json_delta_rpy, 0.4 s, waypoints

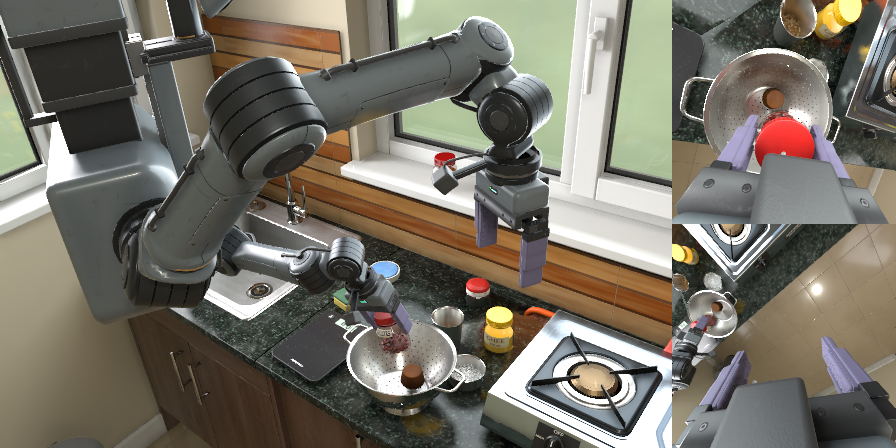R 474 -402 597, 0 0 -100, 0 -100 0, 94. L 446 -32 205, 40 -5 -92, 56 -78 28, 65. Camera 64 -1001 1092, 24 82 -51, 94 -34 -10

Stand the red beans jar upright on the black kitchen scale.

{"right": {"position": {"x": -0.4, "y": 0.1, "z": -0.3}}, "left": {"position": {"x": -67.4, "y": 128.3, "z": 1.9}, "rotation": {"roll": 8.1, "pitch": 2.7, "yaw": -1.0}, "grip": 0.59}}
